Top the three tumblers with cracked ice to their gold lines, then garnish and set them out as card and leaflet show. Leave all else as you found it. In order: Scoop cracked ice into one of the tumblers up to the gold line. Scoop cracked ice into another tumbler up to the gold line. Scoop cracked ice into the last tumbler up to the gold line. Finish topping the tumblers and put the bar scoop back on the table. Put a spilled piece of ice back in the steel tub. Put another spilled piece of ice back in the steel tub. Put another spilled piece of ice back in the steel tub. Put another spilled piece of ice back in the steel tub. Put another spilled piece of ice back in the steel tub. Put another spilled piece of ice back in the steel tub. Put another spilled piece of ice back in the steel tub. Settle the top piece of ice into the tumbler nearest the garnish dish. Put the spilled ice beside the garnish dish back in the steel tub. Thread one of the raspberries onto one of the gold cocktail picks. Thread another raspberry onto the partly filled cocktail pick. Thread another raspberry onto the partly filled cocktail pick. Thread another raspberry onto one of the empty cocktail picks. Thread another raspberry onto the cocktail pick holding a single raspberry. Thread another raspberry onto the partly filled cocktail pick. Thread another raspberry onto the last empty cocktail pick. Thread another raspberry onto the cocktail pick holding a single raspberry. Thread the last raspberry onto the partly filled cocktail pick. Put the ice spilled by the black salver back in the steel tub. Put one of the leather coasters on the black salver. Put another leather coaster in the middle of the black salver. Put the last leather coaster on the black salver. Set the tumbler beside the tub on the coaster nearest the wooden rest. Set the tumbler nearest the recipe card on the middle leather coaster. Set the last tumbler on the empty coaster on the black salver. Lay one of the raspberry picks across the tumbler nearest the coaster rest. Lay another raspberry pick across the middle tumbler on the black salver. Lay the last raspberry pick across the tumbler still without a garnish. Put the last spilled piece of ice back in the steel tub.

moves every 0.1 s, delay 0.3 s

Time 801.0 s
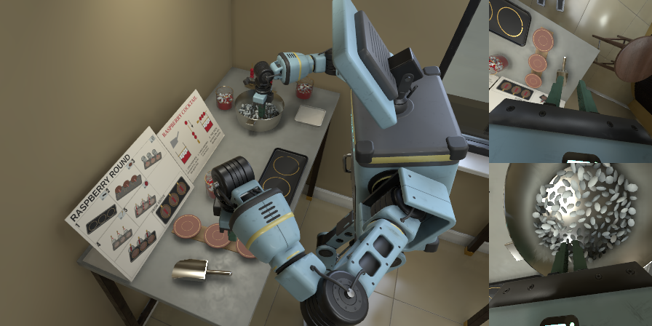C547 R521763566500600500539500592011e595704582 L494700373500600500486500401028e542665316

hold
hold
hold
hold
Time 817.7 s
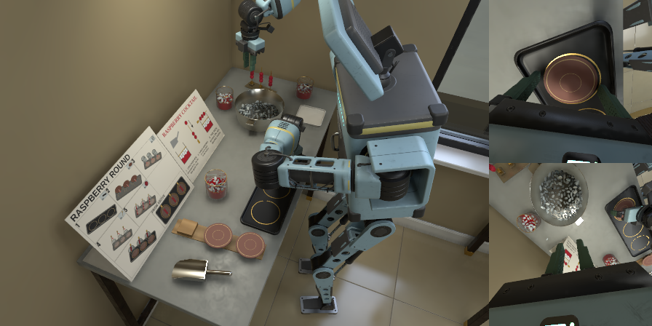C547 R505699557500600500567500426024e575624586 L544776501500600500560500420110e519702430

L500495499
L500489498
L496483493500501500500
L490481486
L482484475500502500500
L475489466500503500500
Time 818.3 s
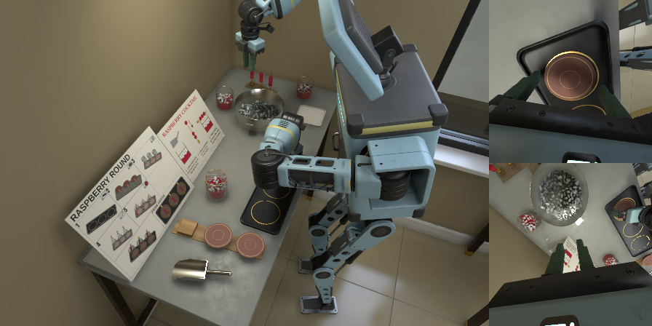C547 R505699557500600500567500426024e575624586 L544773500500600500560500420110e518701430

L470492462500503500500e492487457
L469494460500503500500e494486455
L469494459500504500500
L469494459499504499500
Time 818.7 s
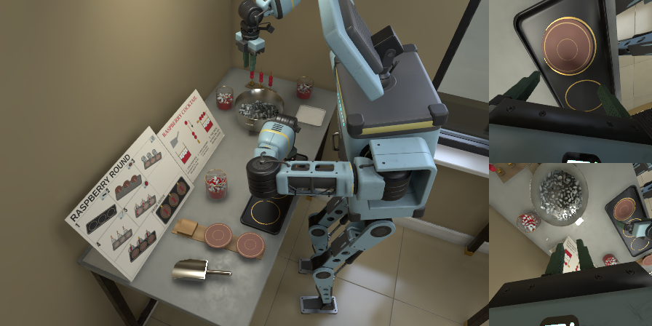C547 R505699557500600500567500426024e575624586 L535766488500600500557500418110e515696418

L468494460499503500500
L469495459500503500500
L470494459500504500500e508489460
L469494460500504500500e509488463
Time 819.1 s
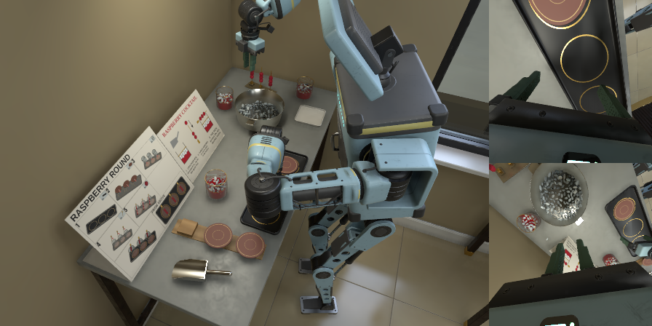C547 R505699557500600500567500426024e575624586 L523764472500600500553500415110e514691397

L469494460500503500500e511491466
L469494459499503500500e512493468
L469493459499503500500e513493471
L470495459500504500500e513495473
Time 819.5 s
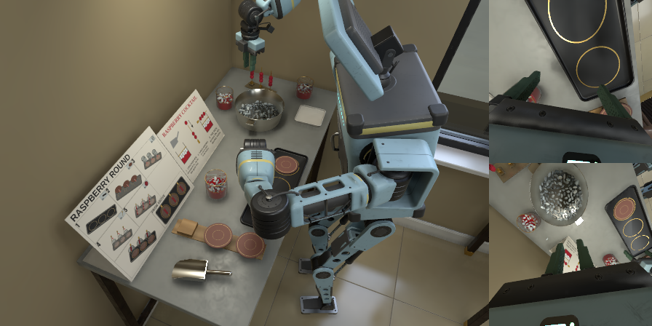C547 R505699557500600500567500426024e575624586 L508761452500600501547500412110e517687379

L469494459500504500500e512495476
L469495460500503500500e511496480
L470494461500503500500
L472494464500503500500
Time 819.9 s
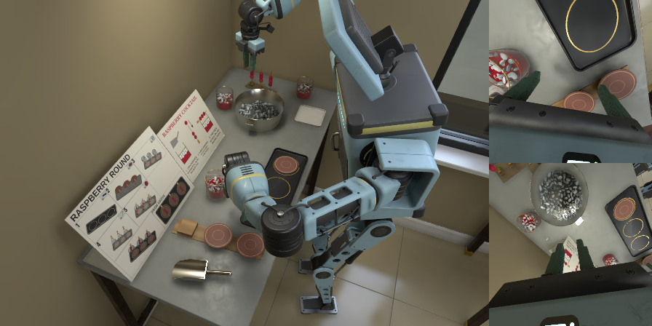C547 R504699557500600500567500426024e575624586 L494758434500600500542500409110e523684366

L480496473500502500500
L487498483
L494499492499501500500
hold
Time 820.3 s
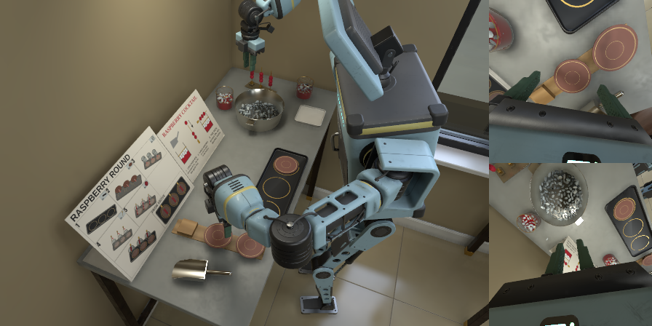C547 R505699557500600500567500426024e575624586 L482756417501600501538500408110e528683358

hold
L500508501
L500516502
L500525502
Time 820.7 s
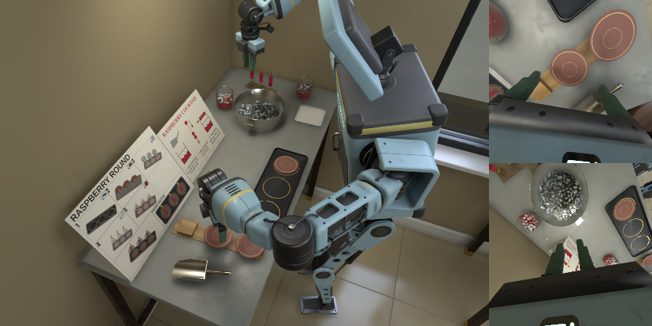C547 R505699557500600500567500426024e575624586 L479756414501600500537500407110e528683357

L500529502e498511505
L501527502e498509505
L500520501
L500514500
